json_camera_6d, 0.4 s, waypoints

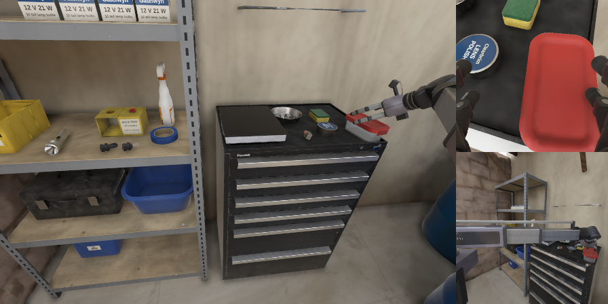R 567 -151 856, -31 13 94, 92 -22 34, 118, tips 18 -67 147, 18 67 147, -18 67 147, -18 -67 147. Camera 436, 2 -84 -55
{"arm": {"position": [0.567, -0.151, 0.856], "rotation": [-0.252, -0.967, 0.044, 0.915, -0.224, 0.336], "gripper": 0.118, "thumb": [0.018, -0.067, 0.147], "index": [0.018, 0.067, 0.147], "middle": [-0.018, 0.067, 0.147], "ring": [-0.018, -0.067, 0.147]}}

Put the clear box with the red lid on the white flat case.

{"arm": {"position": [0.607, -0.154, 0.875], "rotation": [-0.178, -0.980, 0.090, 0.954, -0.149, 0.259], "gripper": 0.118, "thumb": [0.018, -0.067, 0.146], "index": [0.018, 0.067, 0.147], "middle": [-0.018, 0.067, 0.147], "ring": [-0.018, -0.067, 0.147]}}
